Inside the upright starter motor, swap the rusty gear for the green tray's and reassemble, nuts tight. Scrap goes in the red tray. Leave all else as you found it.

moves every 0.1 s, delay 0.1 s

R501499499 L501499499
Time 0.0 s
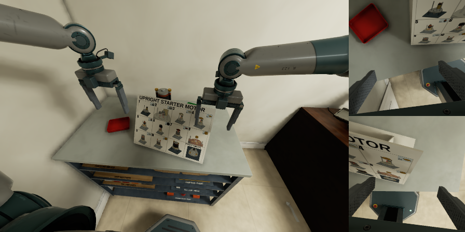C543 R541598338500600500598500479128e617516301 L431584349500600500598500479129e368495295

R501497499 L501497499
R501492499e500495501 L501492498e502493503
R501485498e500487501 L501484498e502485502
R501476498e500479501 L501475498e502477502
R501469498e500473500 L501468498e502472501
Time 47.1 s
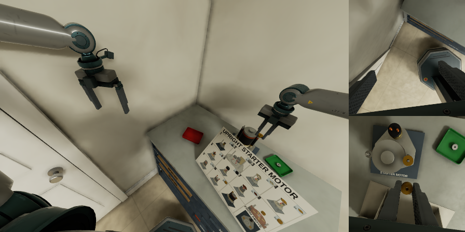C543 R618630347500600501562500422023e652546272 L431584349500600500598500479129e368495295

R506502470499526501500e510500480
R505502472500526501500e510500479
R506504472500526500500
R506507472500526500500
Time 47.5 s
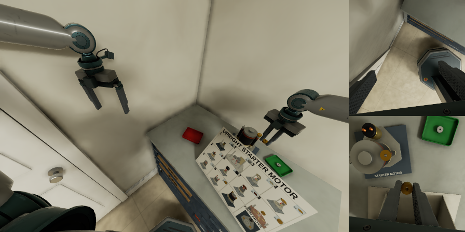C543 R619631338500600500538500407023e656545264 L431584349500600500598500479129e368495295

R505512472499526500500
R505517473499526500500
R505521475500526500500
R505523477500525500500
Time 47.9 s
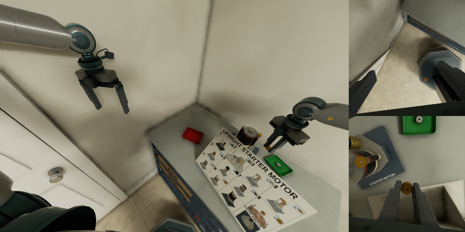C543 R621635330500600500511500401023e659547257 L431584350500600500598500479129e368495295

R504523479500525500500
R504522481500526500500
R503522482500526500500
R503522482500527500500
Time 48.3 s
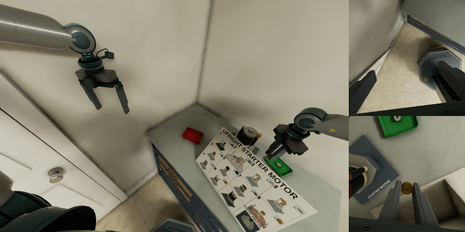C543 R623643324500600500483500401023e661550252 L431584350500600500598500479129e368495296

R503523481500526500500e503509490
R503524482500526500500e503508491
R503528484500522500500e502508494
R502533486500518500500
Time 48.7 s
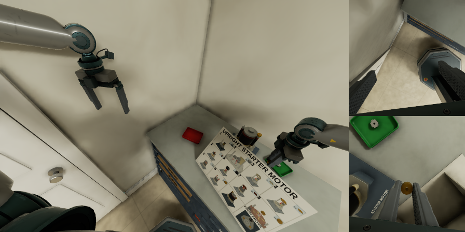C543 R624650319500600500456500410023e662554249 L431584350500600500598500479129e368495296

R501545491500512500500
R500557495
R500566498
R500568499e491528522
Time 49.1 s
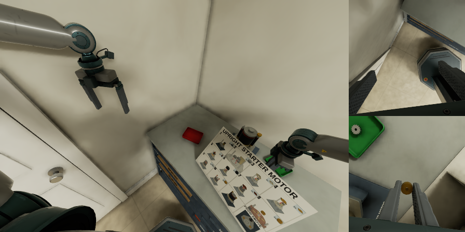C543 R624664316500600499445499417023e662558249 L431584350500600500598500479129e368495296

R499558499e492525518
R500545498e493519515
R499533498
R500524498501500500515
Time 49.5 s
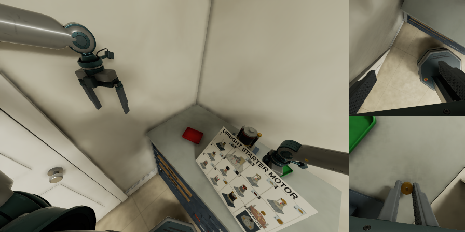C543 R624682316500600499444499417023e659566255 L431584350500600500598500479129e368495295

R499515499
hold
hold
hold
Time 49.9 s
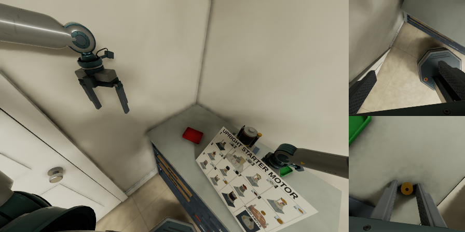C543 R624687316500600500444500417038e658569257 L431583350500600500598500479129e368495295

hold
R500486499
R500473499
R500459499
R500451499
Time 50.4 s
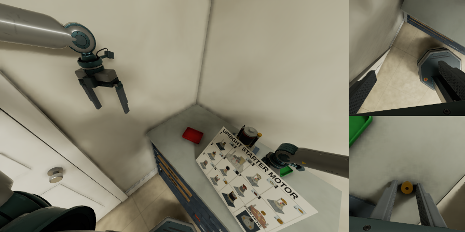C543 R624685316500600500444500417038e659568255 L431583350500600500598500479129e368495295

R499447499e506476488
R499445499
R499445499
R499447500500501500500
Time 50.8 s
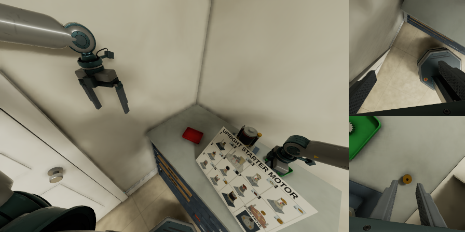C543 R624669316500600500445500417038e661561251 L431583350500600500598500479129e368495295

R500453503500506500500
R500459507500511500497
R500466511499518500500
R500470515499522500497
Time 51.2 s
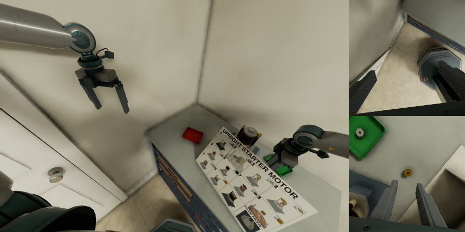C543 R624654317500600501441500420036e662555247 L431583350500600500598500479129e368495296

R500473517499525500500e496489514
R500474518500526500500e496488513
R500475517500526500500
R501476516500526500500
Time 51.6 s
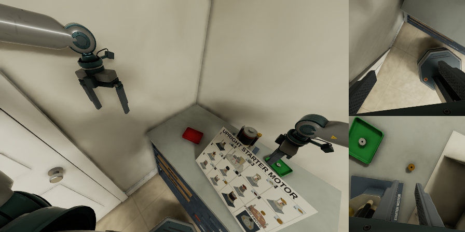C543 R625646322500600500423499437033e662553250 L431584350500600500598500479129e368495296

R500475518500526500500
R501474520500526499500
R501476523500526499500
R501478524500526500500
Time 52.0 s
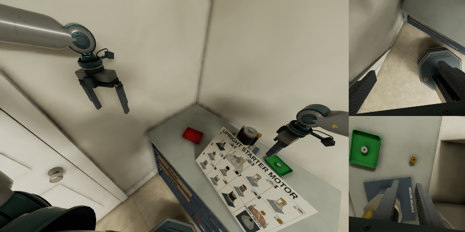C543 R625638328499600500408499461033e660549253 L431584350500600500598500479129e368495296

R500482525500526500500
R501487525500526500500
R500491527500526500500e489493525
R501495528501526500500
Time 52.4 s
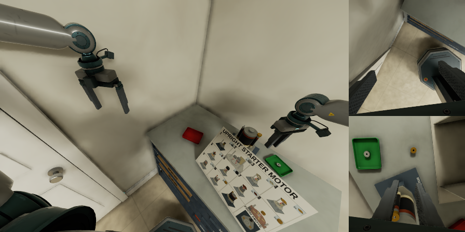C543 R625633336500600500401500488033e658547259 L431584350500600500598500479129e368495295

R500497530501526500500
R501499530500526499500
R501501530500526499500
R501502530500526499500
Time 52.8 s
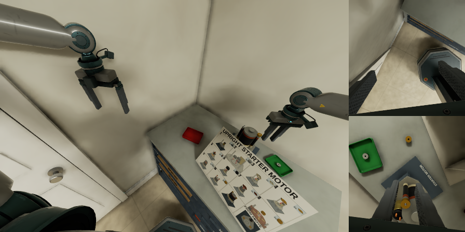C543 R626631345499600500401499516033e655546267 L431584350500600500598500479129e368495295

R501503529501525500500
R501503527501523500500
R500502519501517500500
R500501510
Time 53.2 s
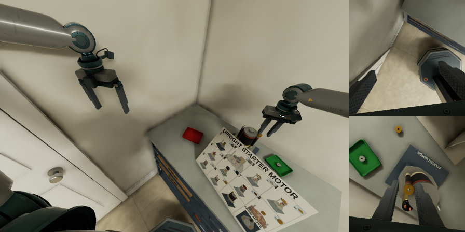C543 R626633354500600500409500542033e650547274 L431584349500600500598500479129e368495295

hold
hold
hold
hold
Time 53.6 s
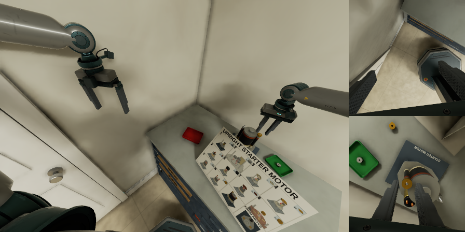C543 R626633357500600500413500550033e649547277 L431584349500600500598500479129e368495295

R500506499500501500500
R500512499500504500500
R500515499500509500500
R499514499500514500500
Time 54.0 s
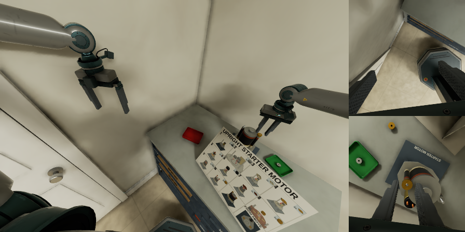C543 R626635357500600500414500551033e649548277 L431584349500600500598500479129e368495295

R499512499500518500500
R499511499500522500500
R500507498500537500500e497501505
R500504499500554500500e497497504
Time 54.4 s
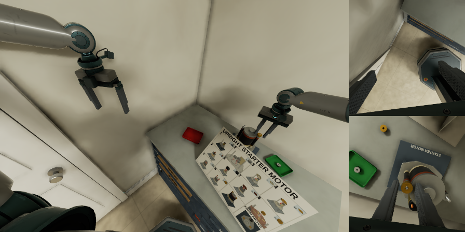C543 R626639357500600500426500567033e649550277 L431584349500600500598500479129e368495295

R500500499500568500500
R500500499500574500500
R500499499500577500500
R500499499500577500500
